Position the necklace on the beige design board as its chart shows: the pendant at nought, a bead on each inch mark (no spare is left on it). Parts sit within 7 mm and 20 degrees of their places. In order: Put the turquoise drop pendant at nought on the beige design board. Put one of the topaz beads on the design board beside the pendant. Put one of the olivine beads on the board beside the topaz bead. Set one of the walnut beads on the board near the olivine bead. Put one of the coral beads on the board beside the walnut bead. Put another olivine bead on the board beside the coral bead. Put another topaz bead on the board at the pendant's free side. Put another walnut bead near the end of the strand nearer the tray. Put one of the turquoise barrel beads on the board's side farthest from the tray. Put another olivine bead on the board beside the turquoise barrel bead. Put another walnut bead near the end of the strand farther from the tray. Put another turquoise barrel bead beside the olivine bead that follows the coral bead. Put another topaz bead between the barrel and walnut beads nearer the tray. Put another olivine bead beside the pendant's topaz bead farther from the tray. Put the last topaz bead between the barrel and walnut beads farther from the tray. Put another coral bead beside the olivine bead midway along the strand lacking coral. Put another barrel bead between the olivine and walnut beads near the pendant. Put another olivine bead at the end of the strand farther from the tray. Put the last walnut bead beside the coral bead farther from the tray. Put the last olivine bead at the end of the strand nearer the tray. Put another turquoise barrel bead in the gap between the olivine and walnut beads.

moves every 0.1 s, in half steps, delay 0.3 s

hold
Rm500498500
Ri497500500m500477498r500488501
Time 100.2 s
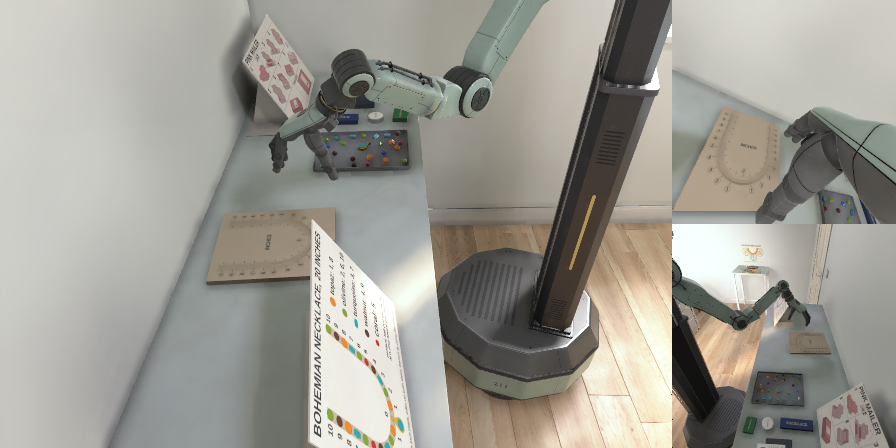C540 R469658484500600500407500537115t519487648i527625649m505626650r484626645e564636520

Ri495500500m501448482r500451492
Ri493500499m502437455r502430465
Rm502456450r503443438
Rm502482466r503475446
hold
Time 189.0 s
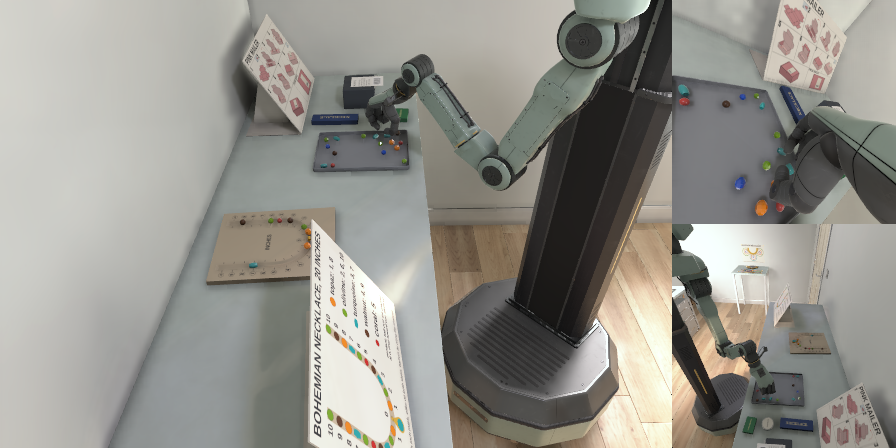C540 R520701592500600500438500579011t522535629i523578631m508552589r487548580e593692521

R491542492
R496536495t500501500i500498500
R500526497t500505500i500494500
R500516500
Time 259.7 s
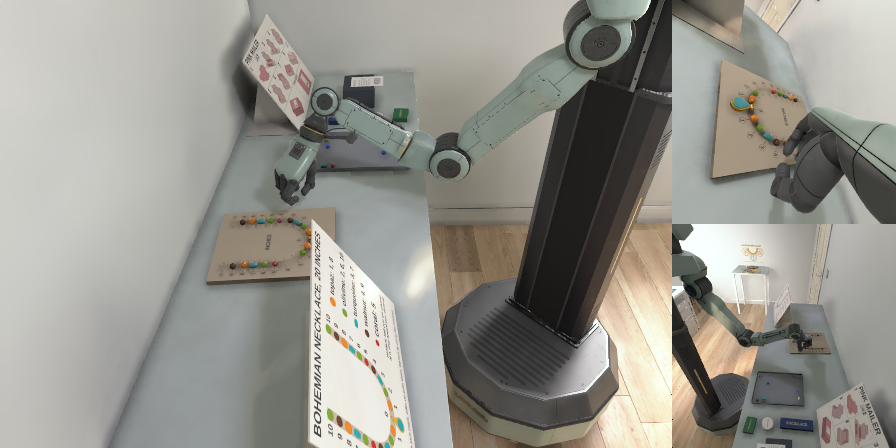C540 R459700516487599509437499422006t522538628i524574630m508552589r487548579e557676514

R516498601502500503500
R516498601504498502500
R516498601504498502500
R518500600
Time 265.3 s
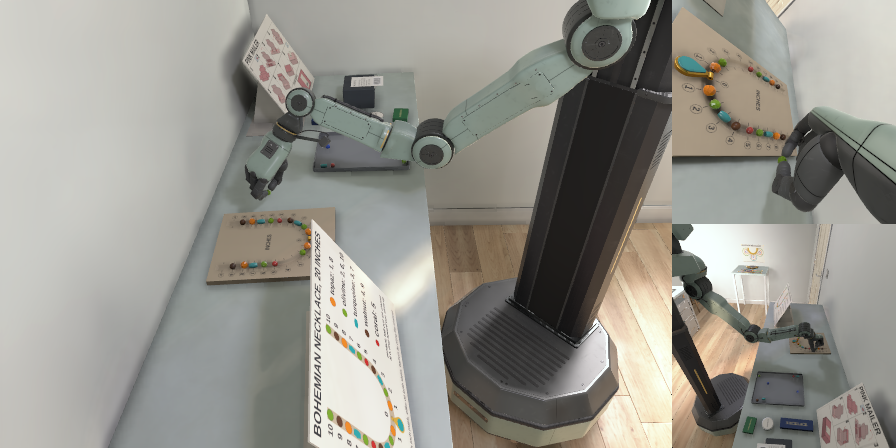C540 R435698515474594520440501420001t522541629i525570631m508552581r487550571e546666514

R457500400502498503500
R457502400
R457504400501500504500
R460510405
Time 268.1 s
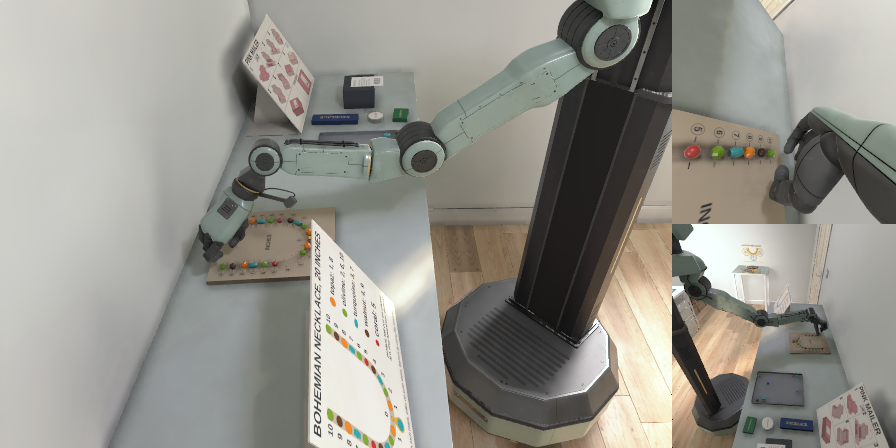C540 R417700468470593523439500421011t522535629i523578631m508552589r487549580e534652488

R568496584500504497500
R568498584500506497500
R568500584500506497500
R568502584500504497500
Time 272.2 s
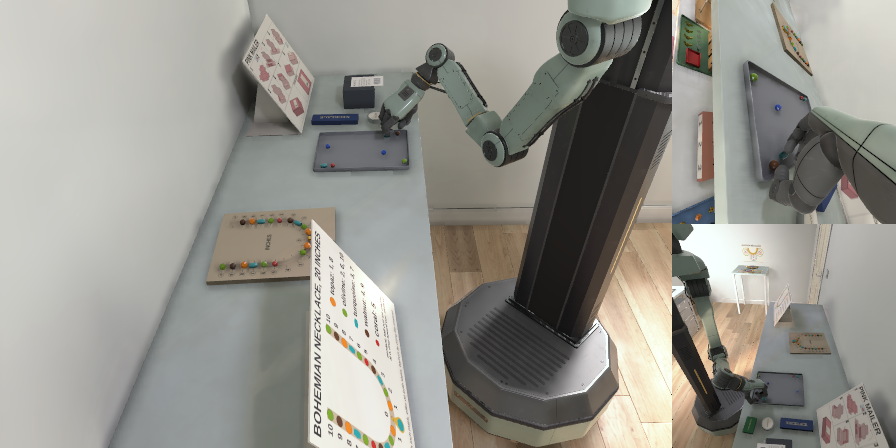C540 R530709604477593529422499438011t522535629i523578631m508552589r487549580e598687539

R491502492
R490502490
R490502490
R488502491
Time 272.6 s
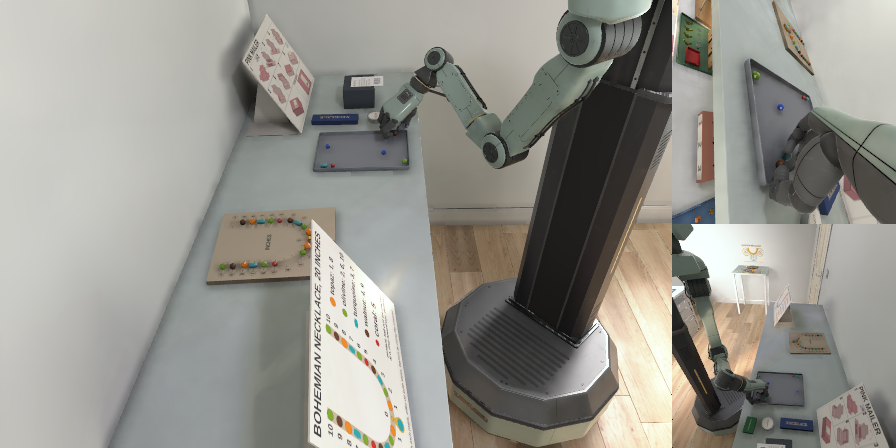C540 R529710603476593529421500438011t522535629i523578631m508552589r487549580e598687538

R488502491
R491500492
R494494495
R499484498
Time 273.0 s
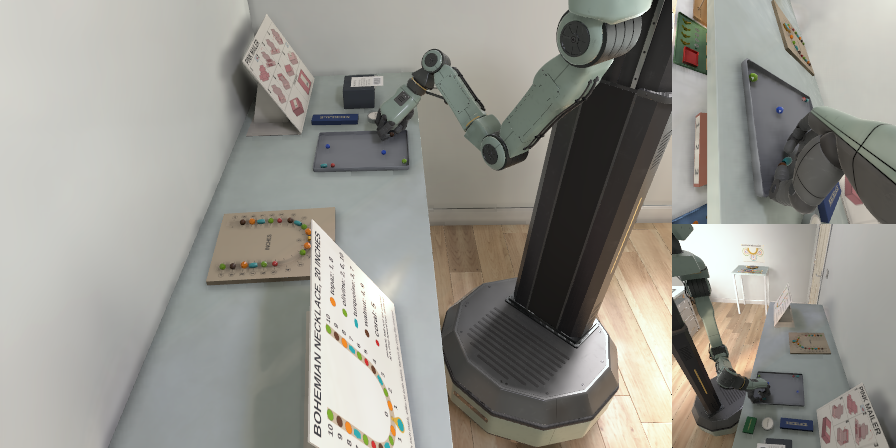C540 R526711601477593529421500438011t522535629i523578631m508552589r487549580e598688537

R500472500
R500464500
R500468500
R500476500
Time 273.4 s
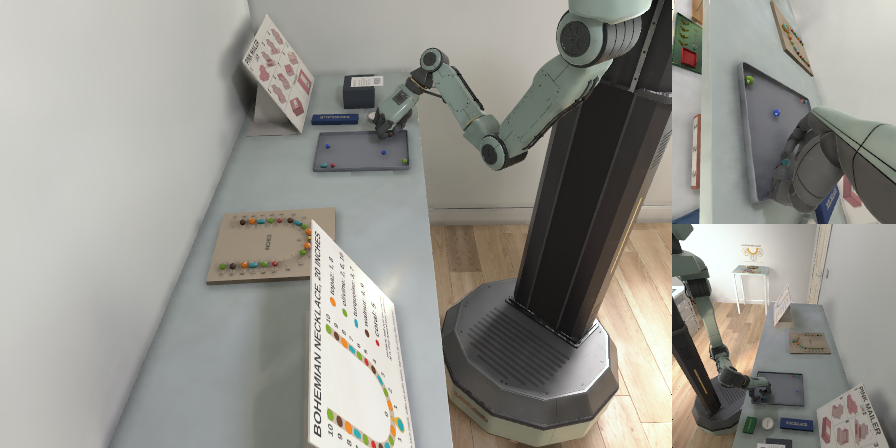C540 R525708600476593529421500438011t522535629i523578631m508552589r487549580e597688537

R500488500
R500496500
hold
hold
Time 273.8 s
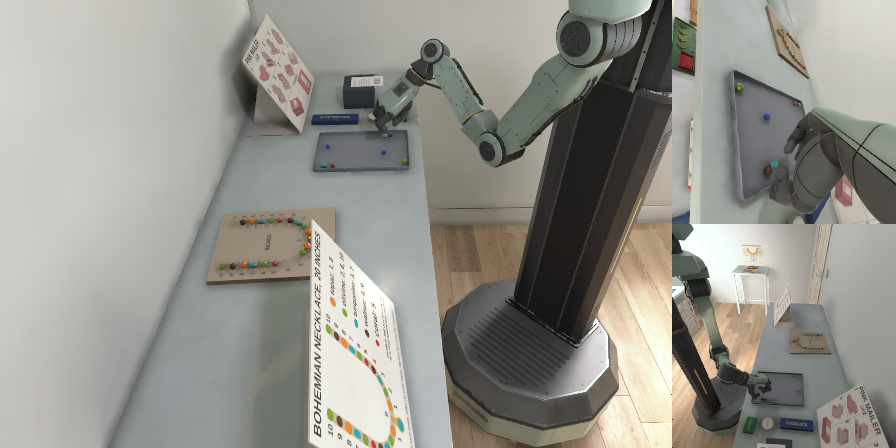C540 R525702600476593529421500438011t522535629i523578631m508552589r487549580e596686539

hold
R500500500499506498500i500499500
R500500503498514497500t500503499i500497499m500500498r500500498
R500500503496520495500t500501500i500499500m500500501r500499500
R500498503494526495500t500501500i500499500m500500501r500499500
R501498504492530496500t500502499i500498499m500500498r500500498
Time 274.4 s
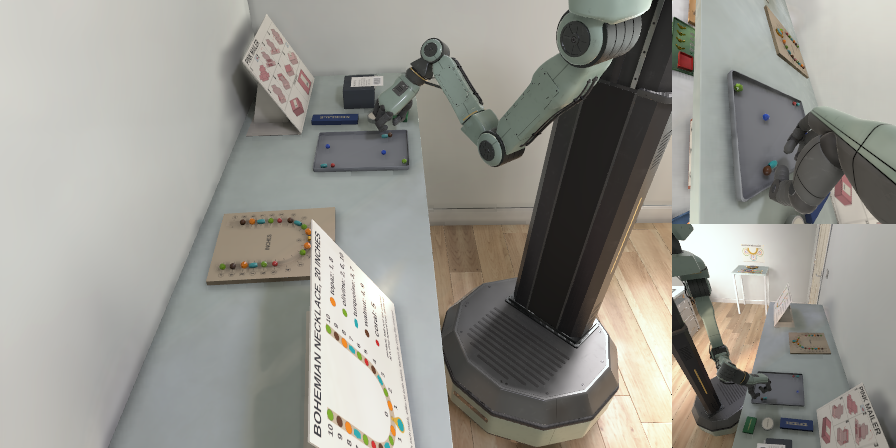C540 R525702600477593529420500440011t522535629i523578631m508552589r487549580e596686539

R502500506492532496500t500499500i500499500m499500500r500501500
R502500506492534496500t500500501i500501500
R502498506490534497500t500499501m500500502r500500502
R501498504489534498500
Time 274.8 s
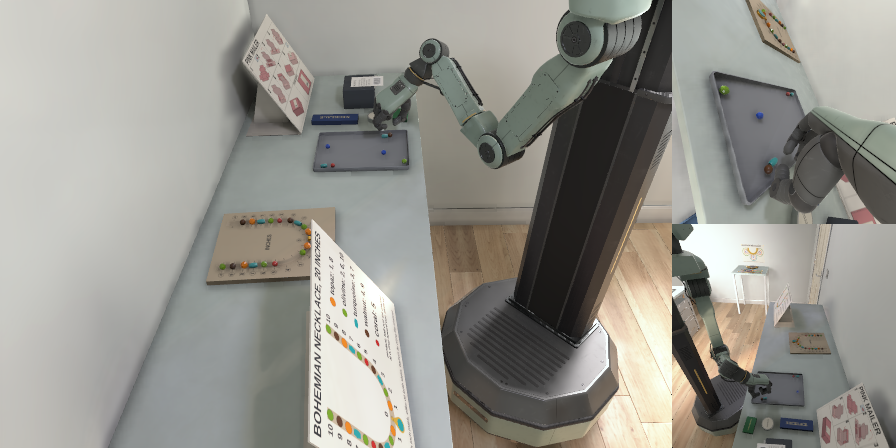C540 R525702601486595528410500456008t522537628i524576630m508552589r487548579e596687537

R501500504490534497500
R500500507492534499500
R502500506490534500500
R502500506490532500500
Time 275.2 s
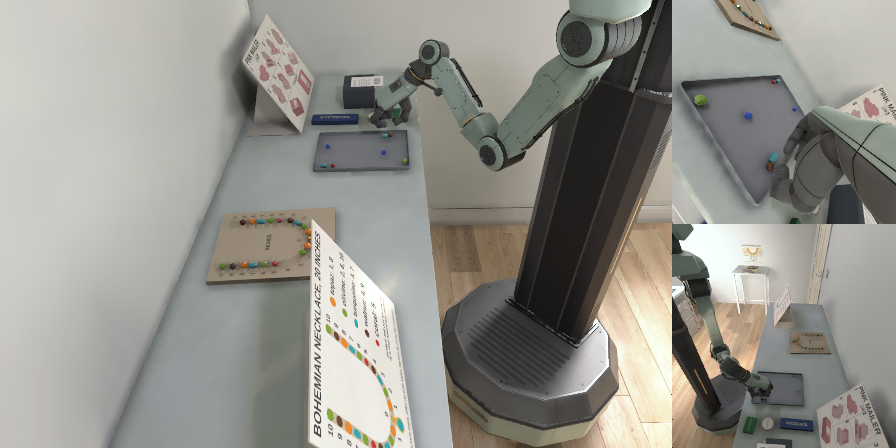C540 R526702602496597522402500481009t522536629i524577630m508552589r487548580e596688536

R502500506490532500500
R502500506490534503500
R502500506490534503500
R502500506491534502500
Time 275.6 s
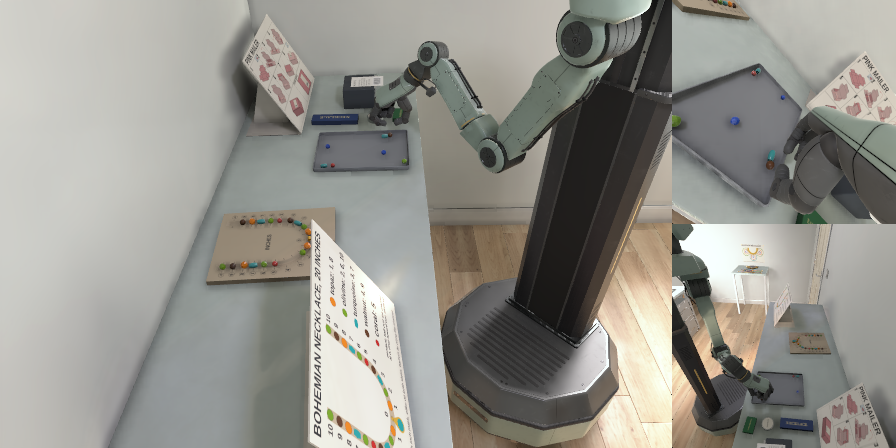C540 R527702603501599515400500507009t522536629i524577630m508552589r487548580e595688534

R502500506492534503500
R501500504492530503500
R502500503492524503500
R502502503495516504500
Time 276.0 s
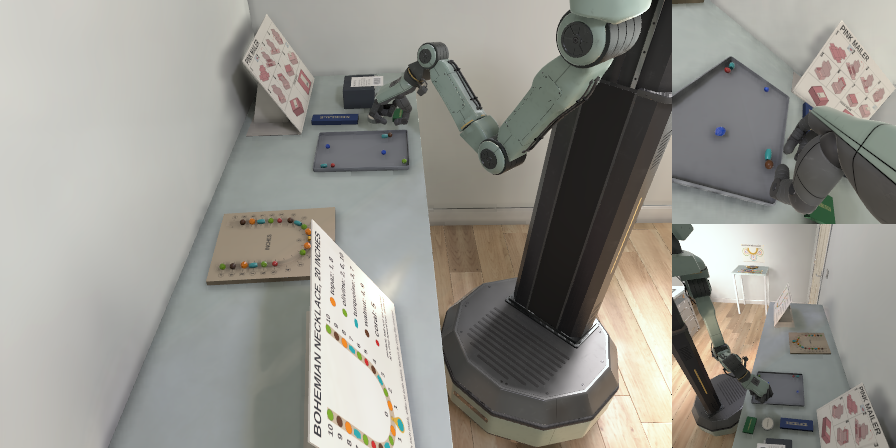C540 R527702604503600506406500534009t522536629i524577630m508552589r487548580e595689533

R501502502498510501500
R500500500500506500500
hold
hold
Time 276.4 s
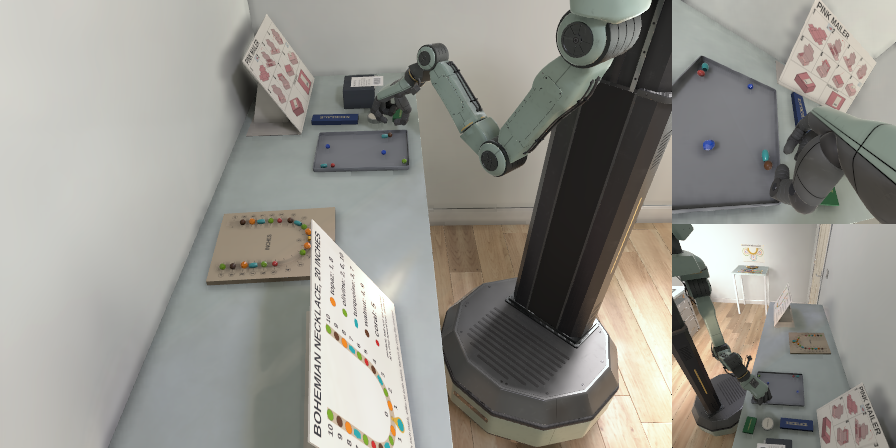C540 R528702605500600500414500551009t522536629i524577630m508552589r487548580e596689532

hold
hold
R496516495500490500500
R492532489500484500500
R494536492500488500500
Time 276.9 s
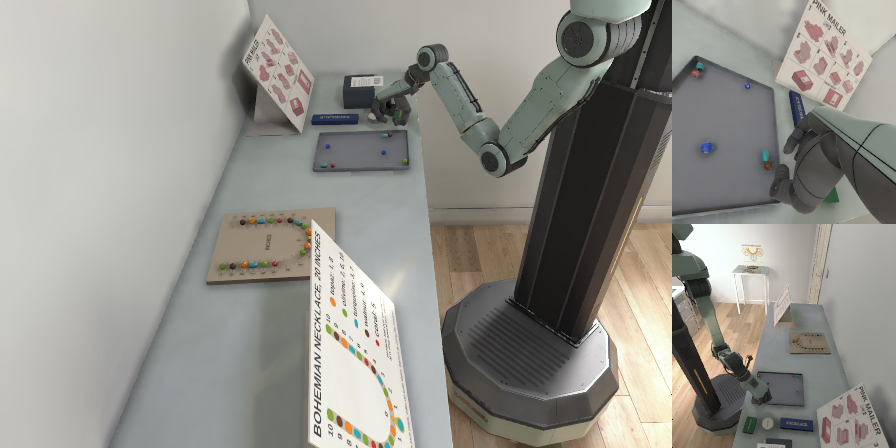C540 R528702605500600500415500553009t522536629i524577630m508552589r487548580e596690531

R498532497t500502500i500499500
R500522500t500505500i500496501
R500514500
Ri501495500
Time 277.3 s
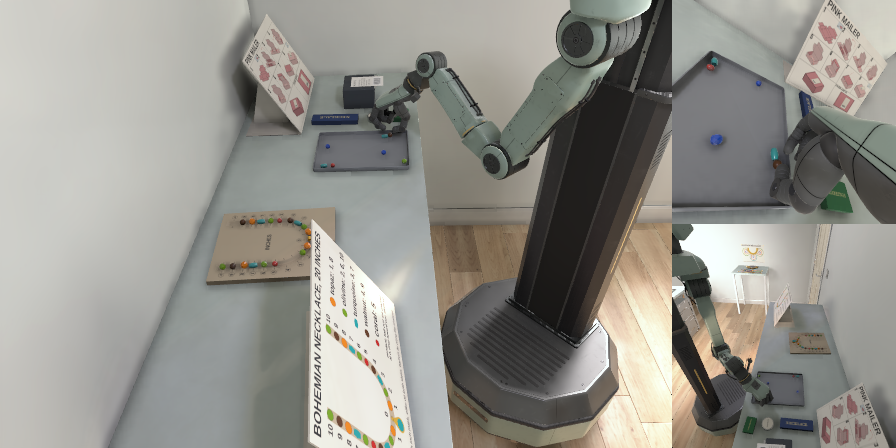C540 R526709604500600500411500546009t522536629i524577630m508552589r487548580e597690530

R502502499i501494500
Rt500501500i501494500
R500500500t500503500i500498500
Rt500500499i500498498r500500499
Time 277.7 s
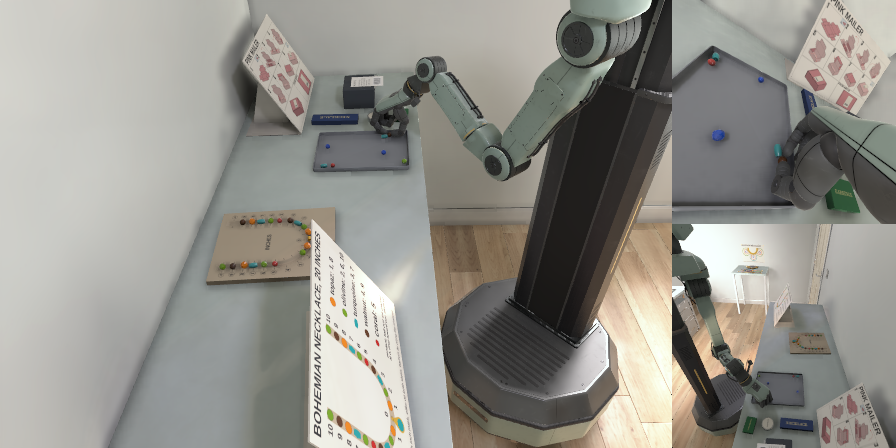C540 R526712604500600500411500546002t523541629i524572631m508552589r487548580e597691529

Rt500502498i500497498m500500497r500500497
Rm500499496r500500496
Rt501504499i501496499r500500496
R500498500m500500496r500500497
